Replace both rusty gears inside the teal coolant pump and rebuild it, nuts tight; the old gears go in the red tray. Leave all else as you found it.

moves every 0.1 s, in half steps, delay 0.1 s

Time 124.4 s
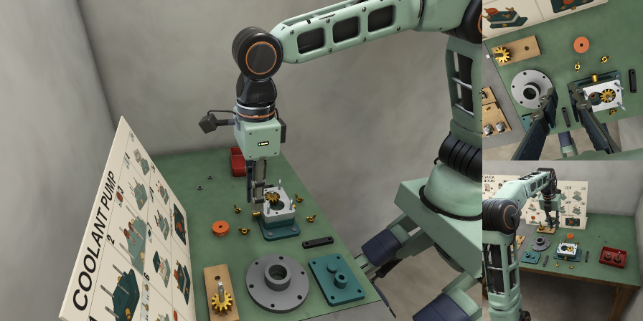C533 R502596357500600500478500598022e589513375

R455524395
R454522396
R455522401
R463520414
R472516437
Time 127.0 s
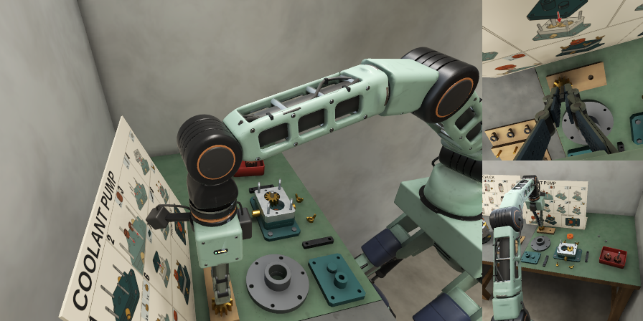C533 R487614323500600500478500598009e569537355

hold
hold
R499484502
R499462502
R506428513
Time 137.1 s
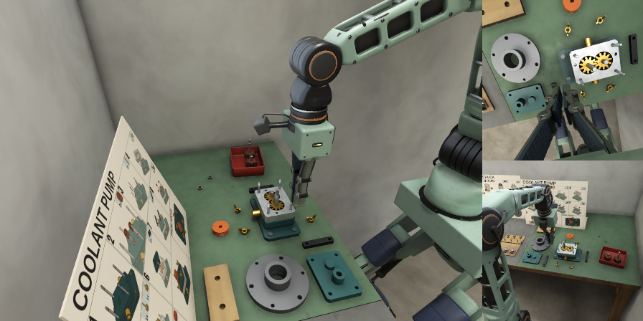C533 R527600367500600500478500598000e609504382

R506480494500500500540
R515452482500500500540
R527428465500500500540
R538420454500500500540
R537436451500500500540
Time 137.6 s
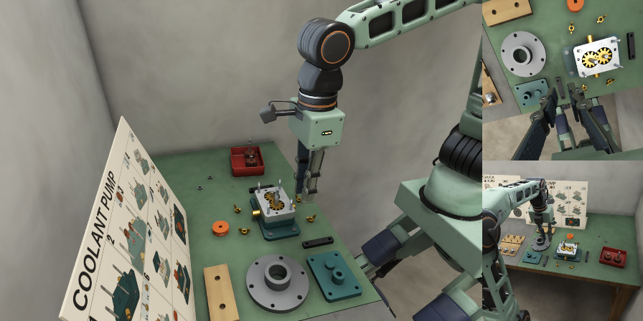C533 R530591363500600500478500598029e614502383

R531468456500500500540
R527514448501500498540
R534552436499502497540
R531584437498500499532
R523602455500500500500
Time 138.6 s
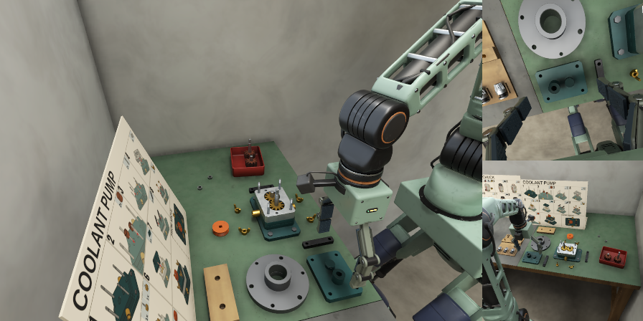C533 R543616341500600501479499598118e611504376

hold
hold
hold
R500500500
R500504500
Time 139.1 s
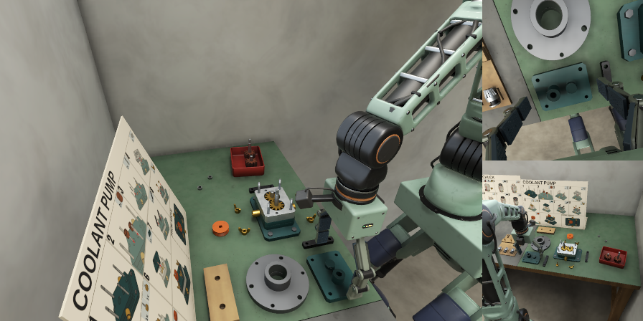C533 R543622341500600500479500598118e609505375

R498516499
R498526499
R500530500
R500524500
R500514500
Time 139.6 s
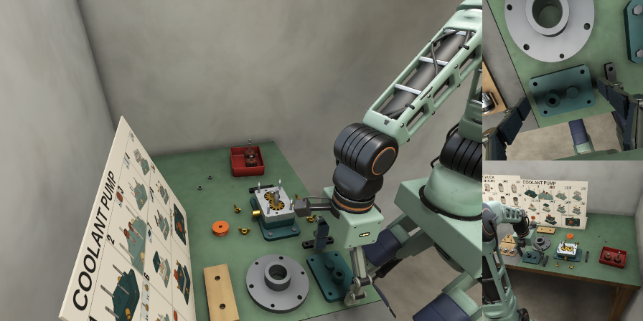C533 R543627340500600500479500598118e606506373

hold
hold
R500500500500500500460
R500500500500500500460
R500500500500500500460
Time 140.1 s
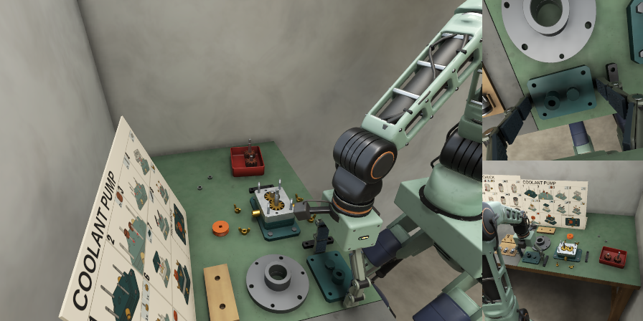C533 R543628340500600500479500598113e606506373

R500500500500500500460
R500500500500500500490
R500500500500500500490
R500500500500500500490
hold
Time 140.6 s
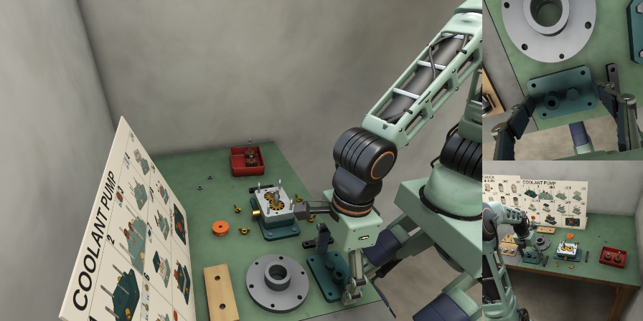C533 R543628341500600500479500598101e606506373

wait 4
R500488500
R497470503
R489438519
R478412539
R460408564
R448420585
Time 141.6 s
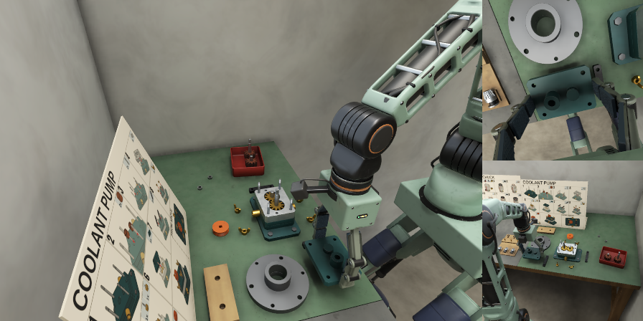C533 R540616345500600500479500598101e610504377

R440434597
R438442601
R437448605
R440456602
R448476585
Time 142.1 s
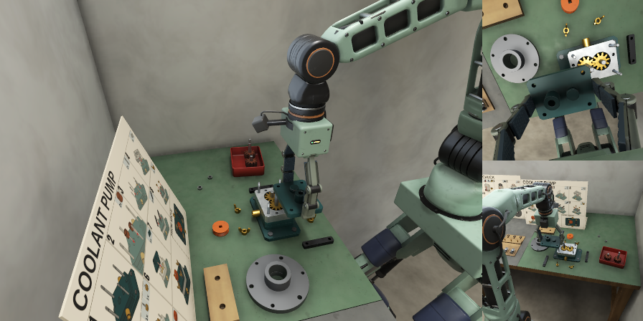C533 R525598371500600500479501598101e608504383

R462496563
R480504533
hold
R500498500
hold
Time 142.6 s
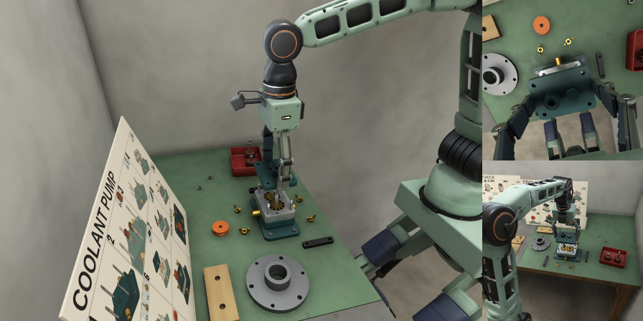C533 R516596385500600500479500598101e602506384

R502500501
R504512499
R506524500500498500500
R502532501
R502536501
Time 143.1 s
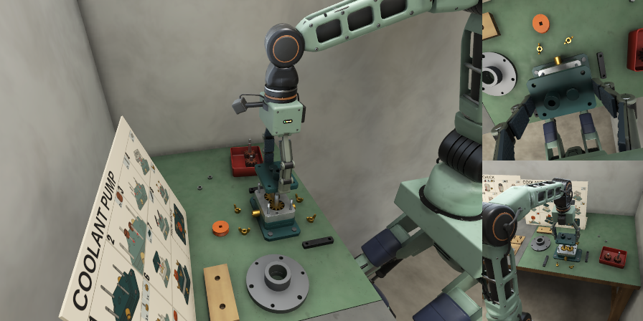C533 R517598385500600500478500598101e602506384

R500532500
R500526500
R500522500
R500518500
R502516501
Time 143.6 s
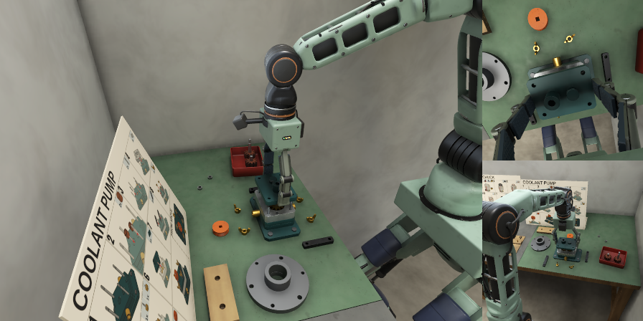C533 R517607385500600500478500598101e599507384

R500516500
R500510500
hold
hold
hold
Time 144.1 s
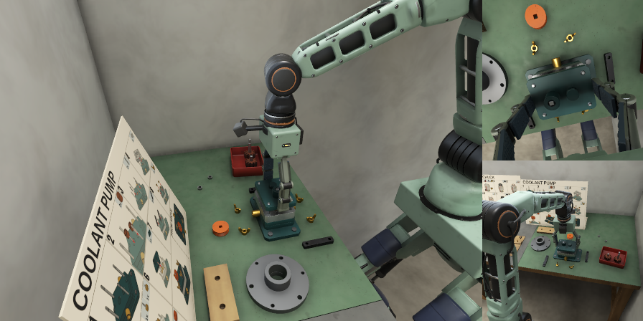C533 R517610385500600500478500597101e598507384

R500506500
R500516500
R500518500
R501514498
R501510498
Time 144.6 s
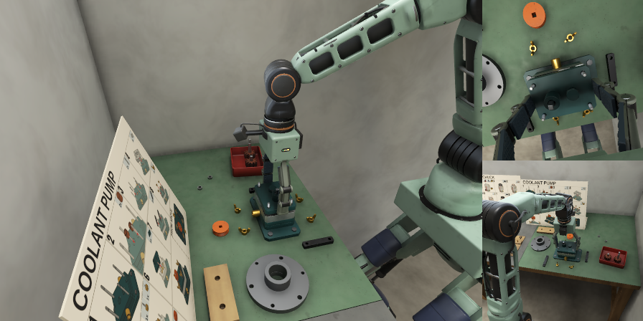C533 R517613385500600500478500597101e597508383

R500506500
hold
hold
R500502500500500500517
hold
hold
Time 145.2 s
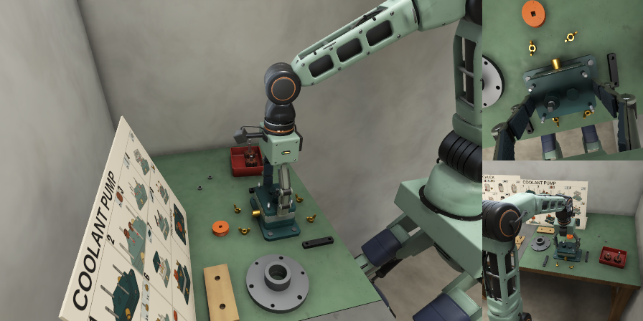C533 R517615385500600500478500597102e597508383

hold
hold
hold
R500486500
R501468498500500500460
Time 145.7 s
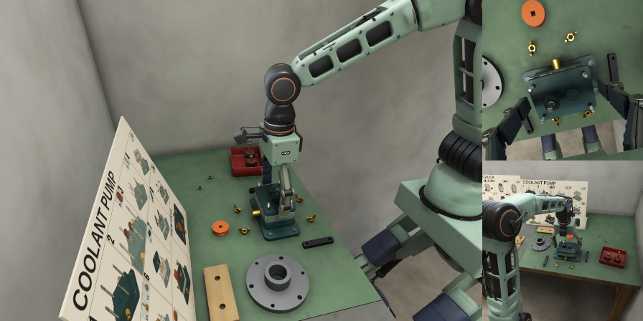C533 R517615385500600500478500597119e597508383

R507440492500500500460
R515420482500500500460
R533420461500500500460
R548434443500502500460
R546462442500500500460
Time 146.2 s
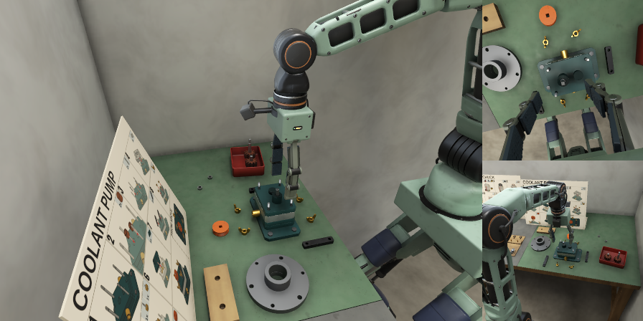C533 R522597379500600500478500598074e605505384

R536498453501500498460
R532538446499500497473
R532570439
R526592450
R518600468
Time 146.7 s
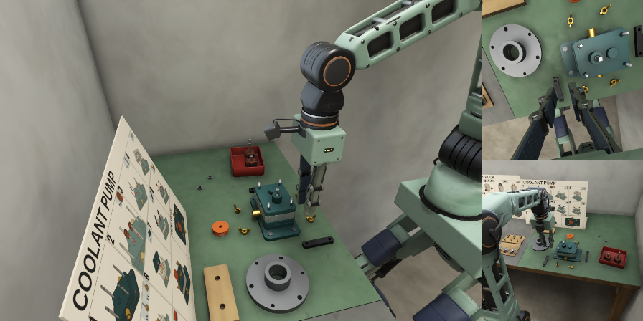C533 R532604364500600500478500598025e612503383

R510588484
R502566494
R501534498
hold
hold
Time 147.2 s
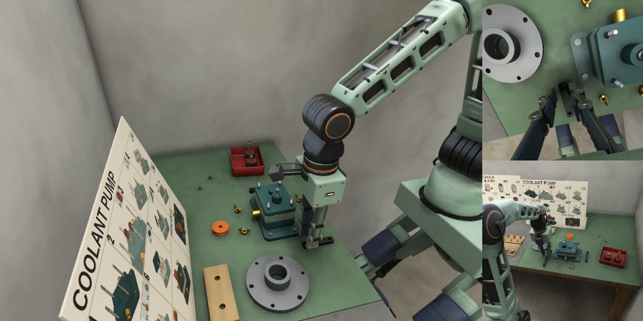C533 R534622360500600500478500598025e605505379

R500500500500502500500
hold
hold
R500508500
R500518500500498500500
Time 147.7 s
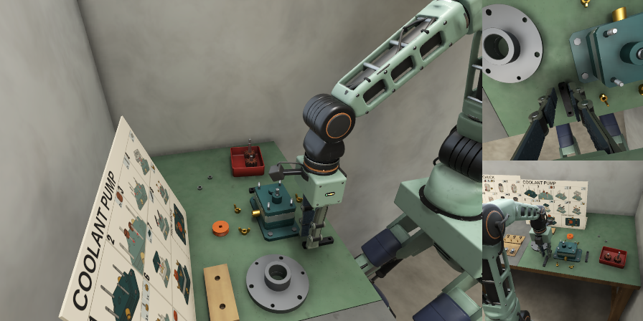C533 R534622360500600500479500598025e606505379

R500522500
R500518500
hold
hold
R500500500500500500475
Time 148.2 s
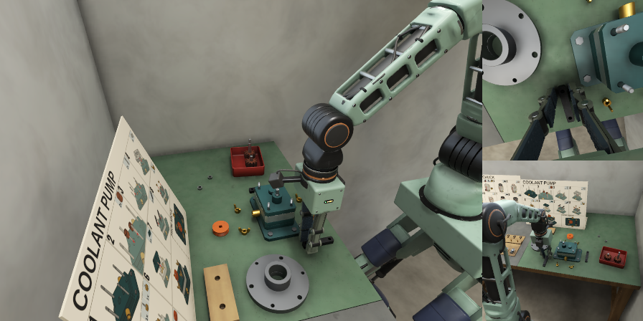C533 R534626360500600500478500598025e603506378

hold
hold
hold
hold
hold
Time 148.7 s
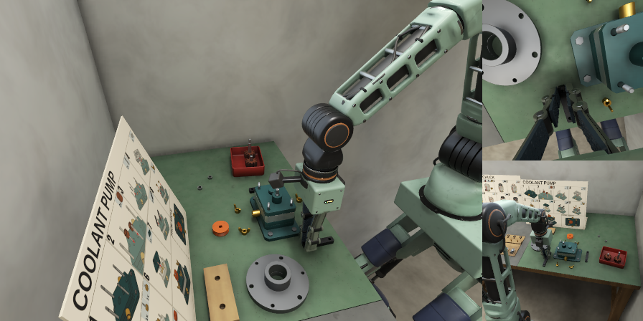C533 R534626360500600500478500598014e603506378

hold
hold
R500496500
R497484501
R489452507
R478420515
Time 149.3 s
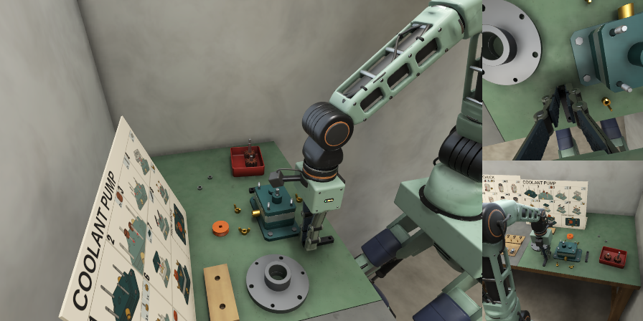C533 R534625360500600500478500598013e604506379

R458400528
R439398540
R423406549
R422426551e458516493
R445490535
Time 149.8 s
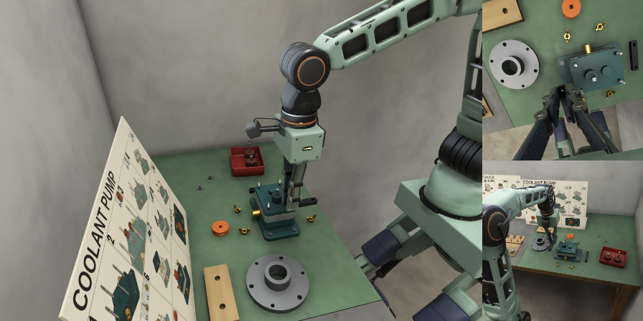C533 R521600369500600500478500598013e604505382

R473546516
R489546507
hold
R500500500
hold
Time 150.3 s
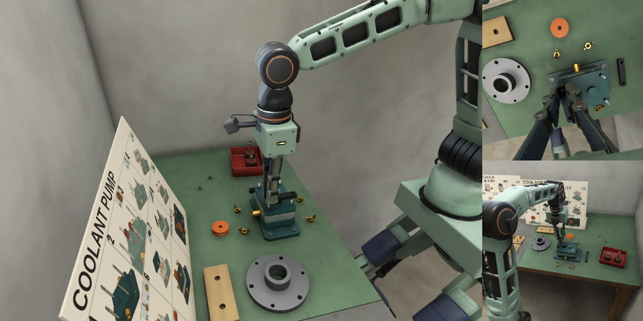C533 R513603374500600500478500598013e597508380

hold
R500502500
R500506500
R500510500
R500510500
R500512500
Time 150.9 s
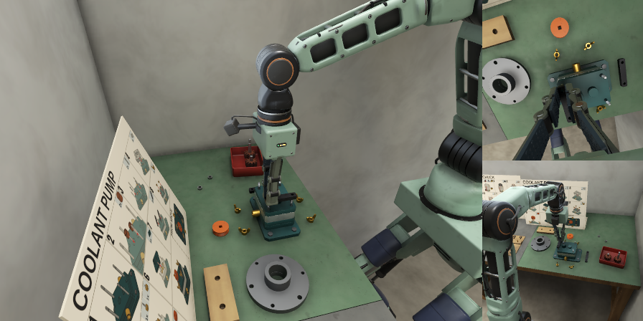C533 R513604374500600500478500598013e596508380

R500514500
R500516500
R500514500
hold
R500502500
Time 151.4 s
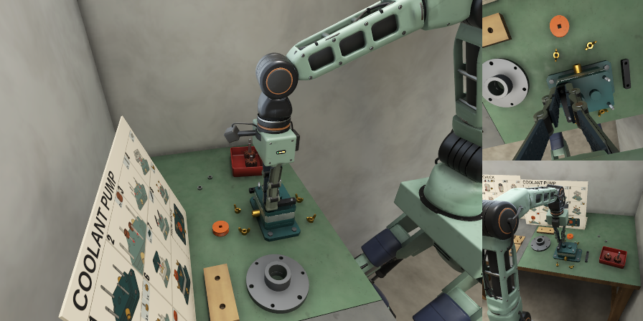C533 R513608374500600500478500598013e595509380

hold
hold
R500504500
R500508500
R500508500
R500506500
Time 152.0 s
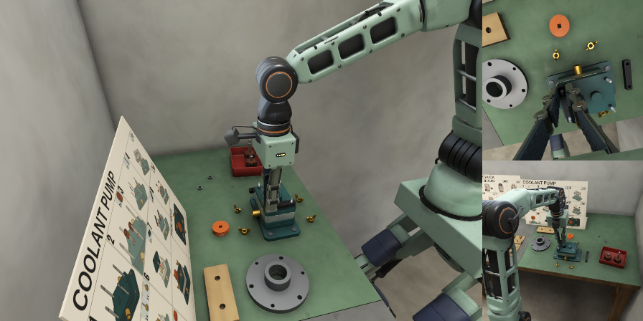C533 R513609374500600500478500598013e595509379

hold
hold
R500502500500500500510
R500502500500500500509
hold
hold
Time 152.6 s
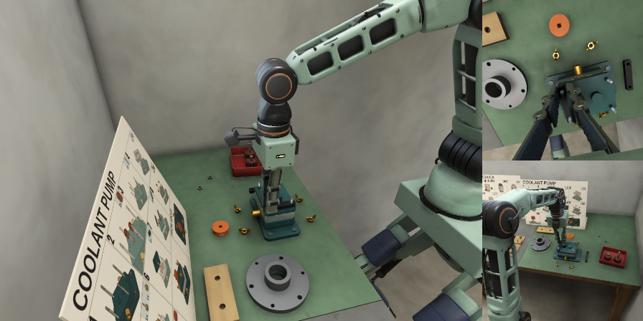C533 R513610374500600500478500598020e595509379

hold
hold
R500488500
R500472500500500500503
R500444506
R496424518
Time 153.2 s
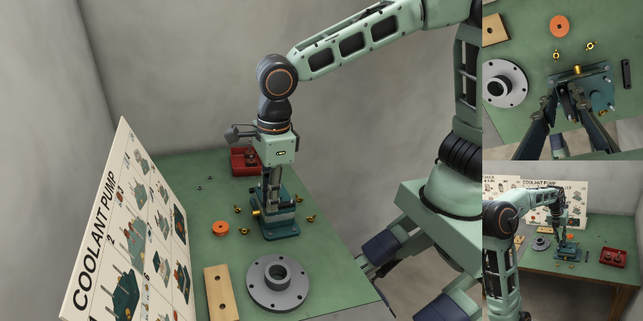C533 R513607374500600500478500598024e596509380

R489428549
R480452578
R475486599
R476520602
R480552591
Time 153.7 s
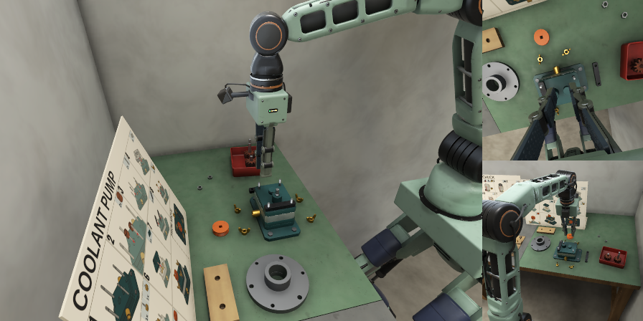C533 R509593389500600500478500598025e595508384

R484572575
R489590555
R491598542
R494584528
R496564518
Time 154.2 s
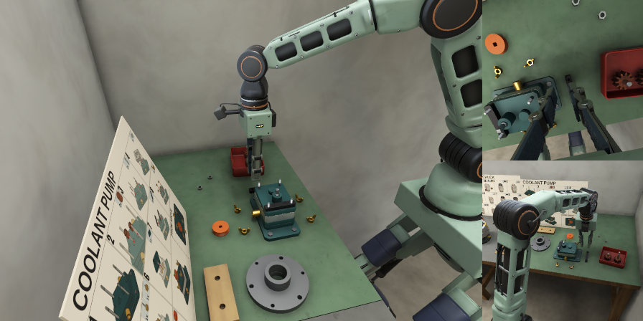C533 R505613408501600499478501598025e585514389

R499534508
R499510502
hold
hold
R500508500
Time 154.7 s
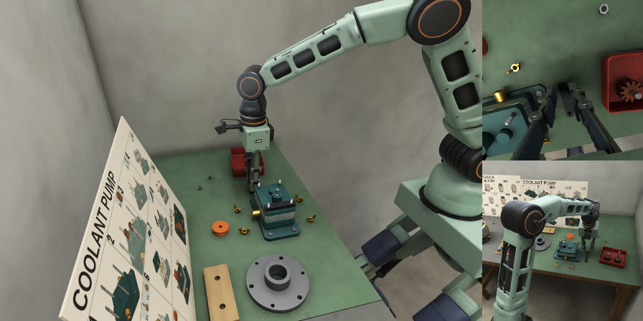C533 R505622411500600500478500598025e582516390

R500516500
R500520500
R502518501
R500510500
hold
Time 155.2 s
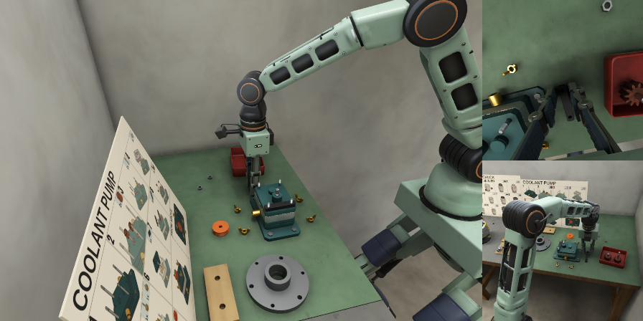C533 R505626411500600500478500598025e581517390

hold
R500500500500500500475
hold
hold
hold
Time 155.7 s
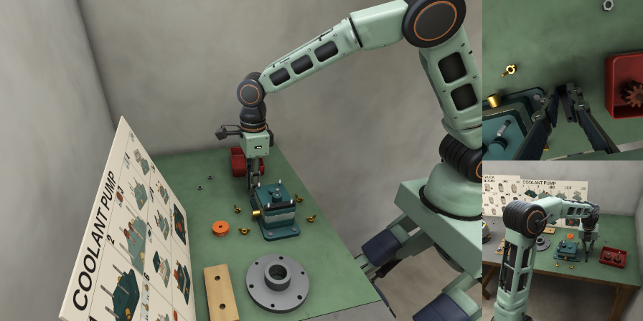C533 R505626411500600500478500598014e580517390

hold
hold
hold
hold
R500494500
R500486500
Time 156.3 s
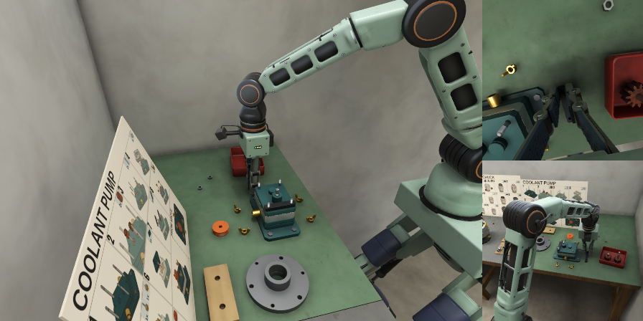C533 R505626411500600500478500598013e580517390

R501462498
R502438494
R505416485
R506406472
R510420448
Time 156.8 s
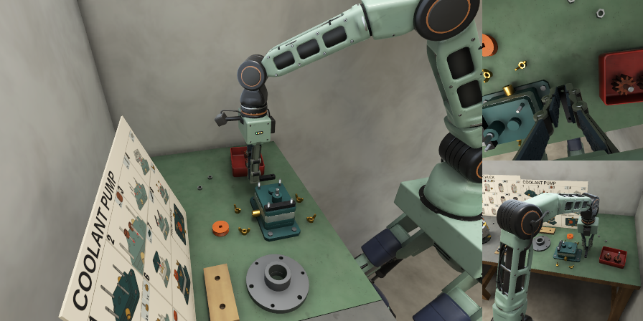C533 R505613409500600500478500598013e586514389

R514444431
R513482435
R511510453
R504514476
R501504492
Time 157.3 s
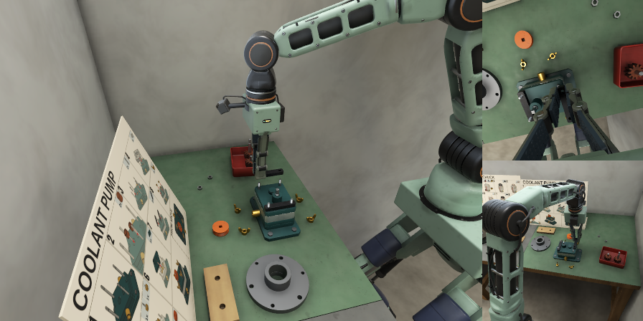C533 R508602394500600500478500598013e592510385

hold
hold
R500504500
R500506500
R500508500
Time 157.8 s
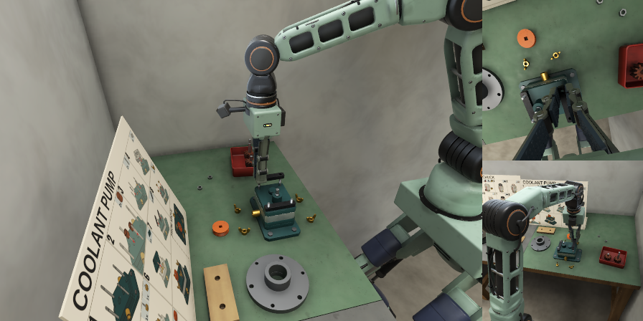C533 R508603393500600500478500598013e592510385

R502510501
R502514501
R500514500
R498514499
R500514500
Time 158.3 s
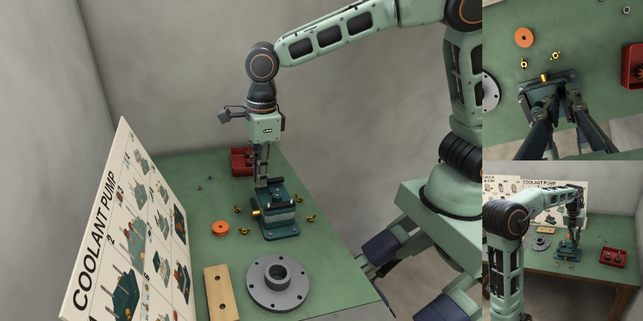C533 R508607393500600500478500598013e592510385

hold
hold
R500500500
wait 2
R500504500
R500508500
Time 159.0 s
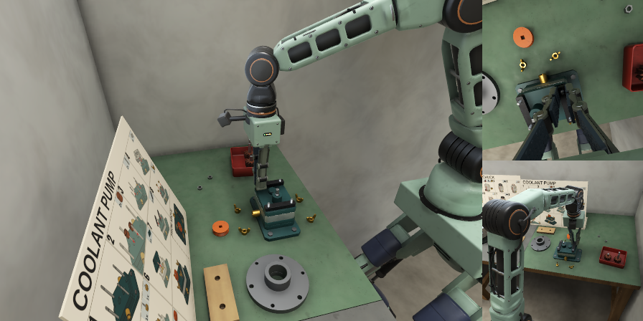C533 R508608393500600500478500598013e591511385

R500508500
R500504500
R500502500
hold
hold
R500504500499500502510
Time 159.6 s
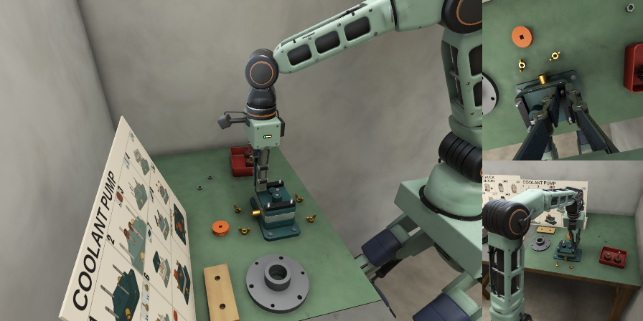C533 R508610393500600500478500598013e591511385

R500504500499500502509
hold
hold
hold
hold
R500480500
